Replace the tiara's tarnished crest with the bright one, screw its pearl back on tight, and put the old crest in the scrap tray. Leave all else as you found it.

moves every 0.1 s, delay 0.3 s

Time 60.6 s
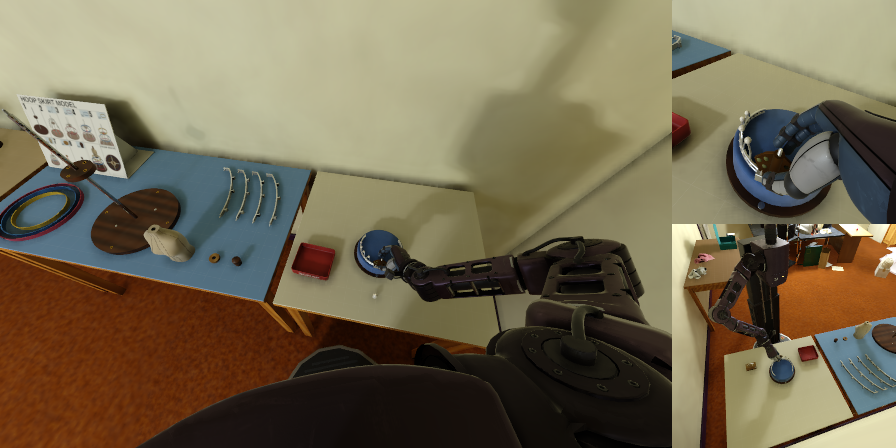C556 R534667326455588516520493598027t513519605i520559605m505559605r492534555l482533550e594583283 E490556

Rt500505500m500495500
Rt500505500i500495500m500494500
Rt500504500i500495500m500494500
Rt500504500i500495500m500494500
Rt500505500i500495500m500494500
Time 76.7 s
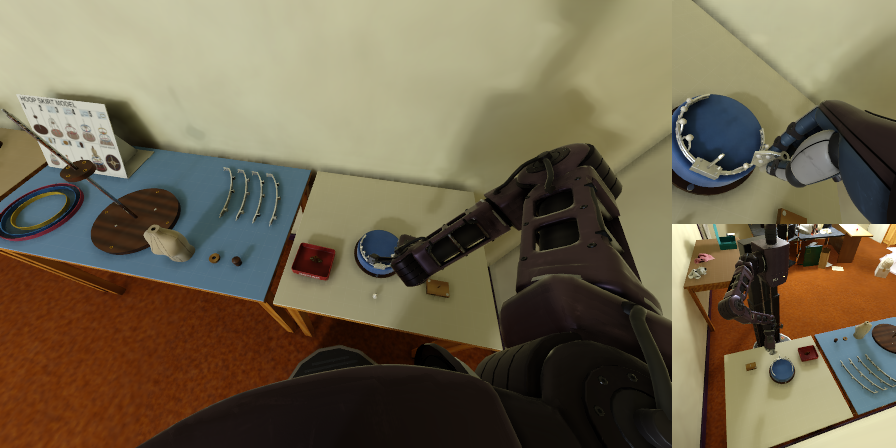C556 R543650323505600507536491593003t513531605i520545606m506547605r492536547l482535543e579560307 E490556

R484508503500501499500t501510497
R495507499
hold
R500501499501500500500
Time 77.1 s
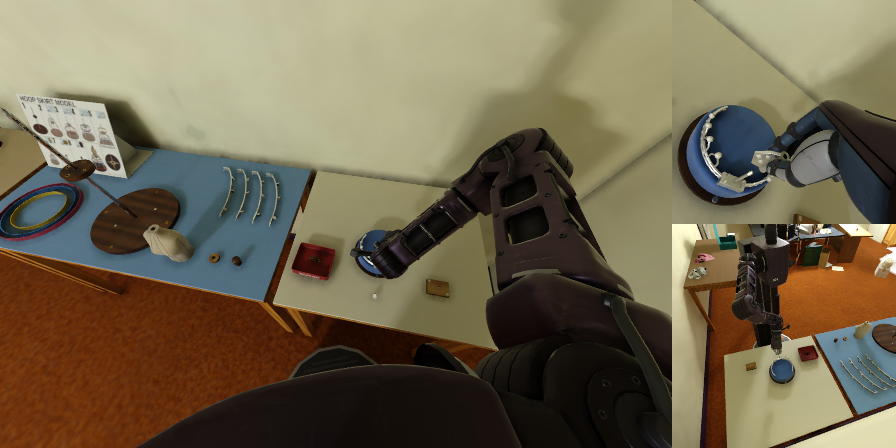C556 R534651326505600506539492592003t513531605i520545606m506547605r492536547l482535543e567559313 E490556

R499500499
hold
hold
hold
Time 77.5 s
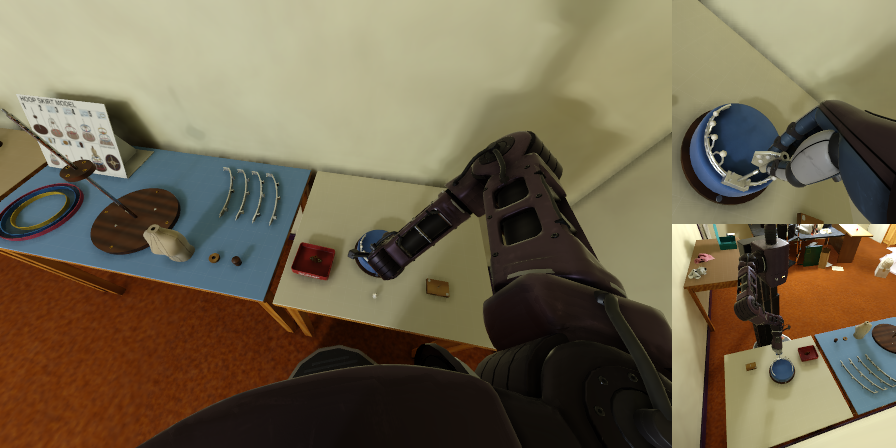C556 R533652326506600506539492592003t513531605i520545606m506547605r492536547l482535543e564561314 E490556

hold
R499500498499498501500i499496499
R499501496498496502500
R499503497e509503496
R499505498e509508495
R499506499500500501500e507510495
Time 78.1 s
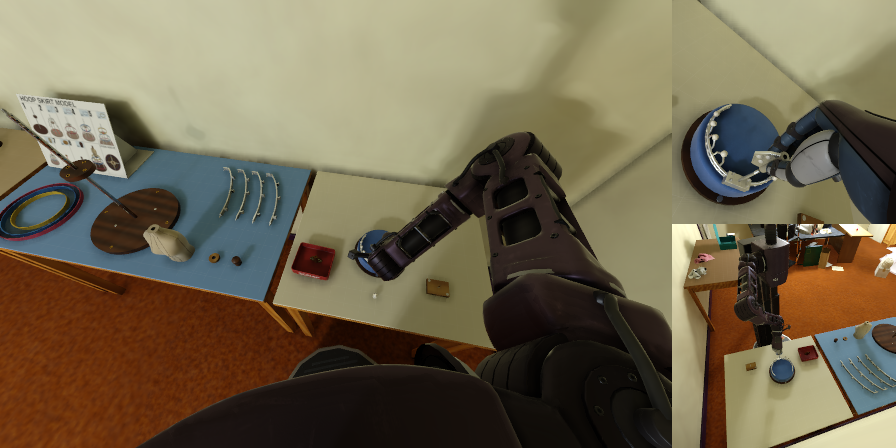C556 R533652326505600506539492592003t513531605i520545606m506547605r492536547l482535543e565561314 E490556

R499506499e506510495
R499506499e505509496
R500506499e505508496
R499506499e504509496
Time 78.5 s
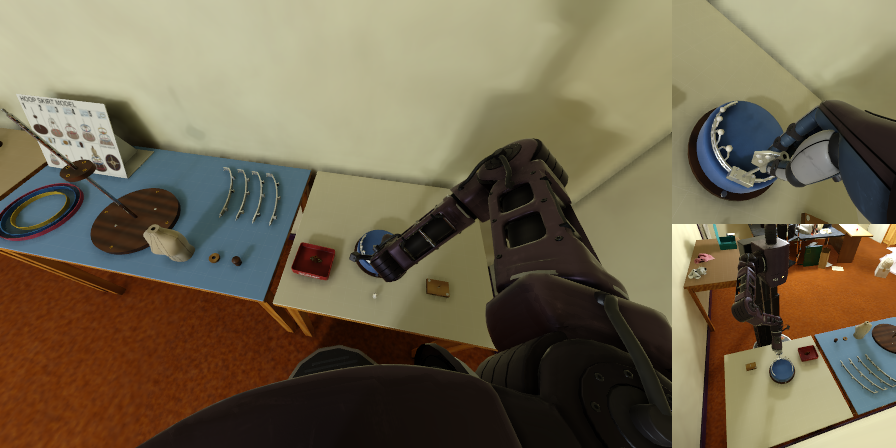C556 R533654325503600505536494593003t513531605i520545606m506547605r492536547l482535543e568563313 E490556

R499506499e503509496
R499506499e503509496
R500506499e505509495
R499506499e505509495
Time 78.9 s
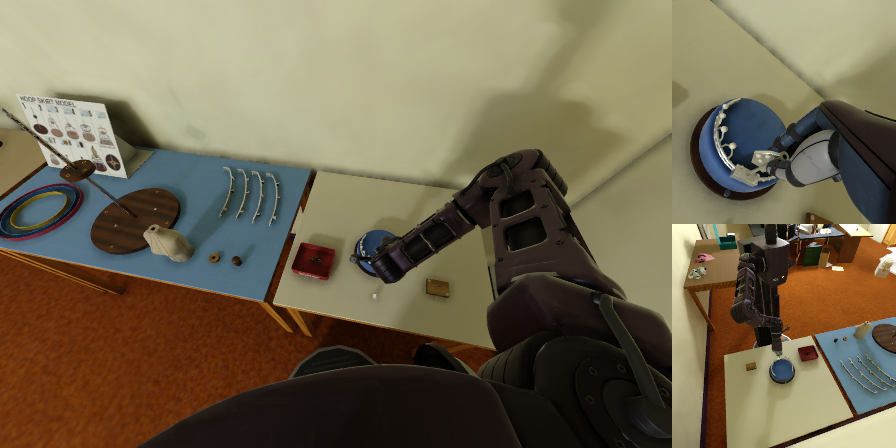C556 R533657325503600505536495593003t513531605i520545606m506547605r492536547l482535543e569566311 E490556

R500506499e505509495
R499506499e504509495
R499506499e504509495
R499506499e504508495
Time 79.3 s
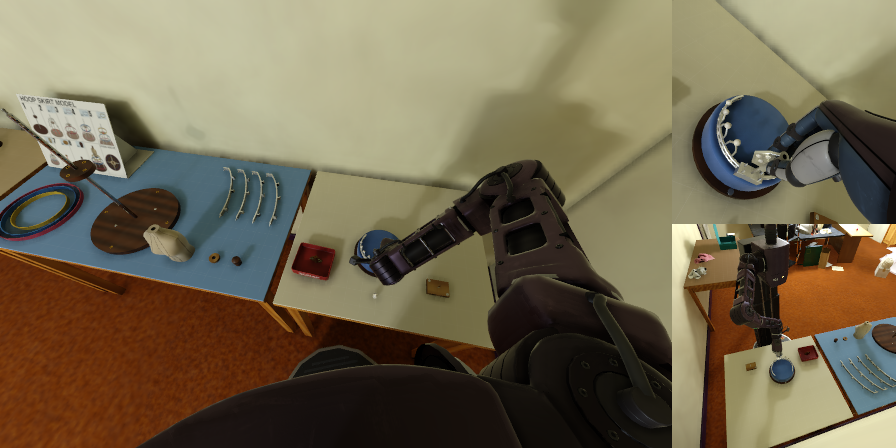C556 R533659325503600505536494593003t513531605i520545606m506547605r492536547l482535543e571570309 E490556

R500506499e503508495
R499506499e503508495
R499506499e503508495
R499506499e503508495
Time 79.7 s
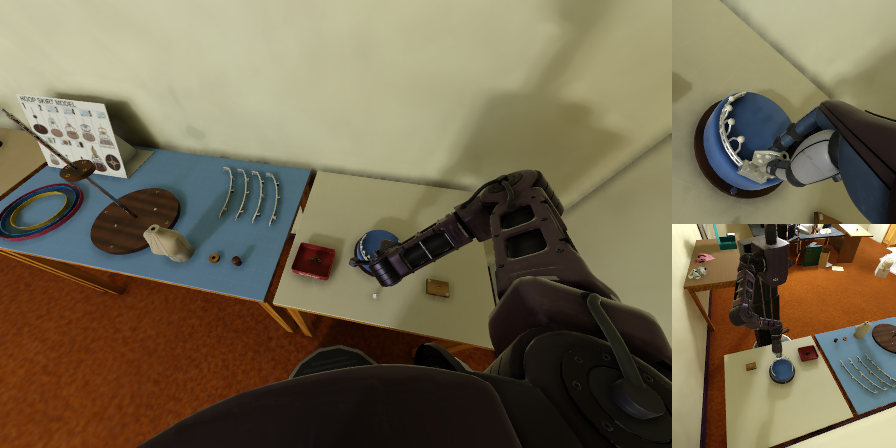C556 R533662325503600505536494593003t514531605i520545606m506547605r492536547l482535543e572573308 E490556

R499506499e503508495
R499505499e503508495
R499503499
hold
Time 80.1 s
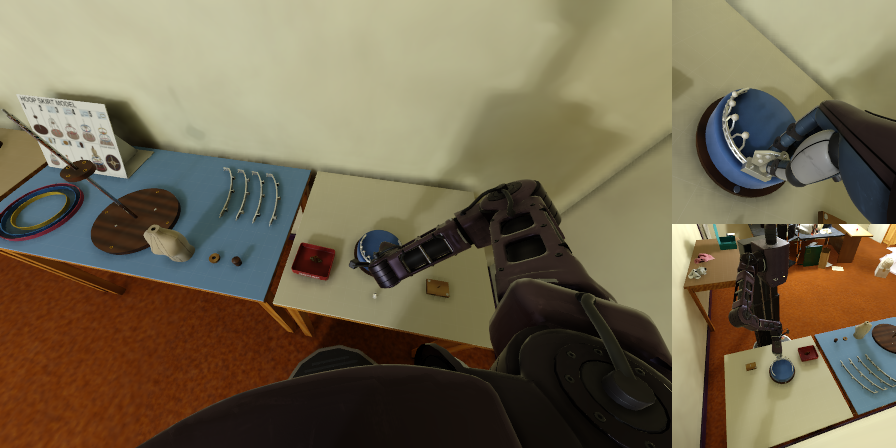C556 R533665325503600505536495593003t514531605i520545606m506547605r492536547l482535543e573577306 E490556

hold
Rt500505499i499498499m499497499
Rt500499500i500499500m500499500
Rt500498500i500502500m500502500
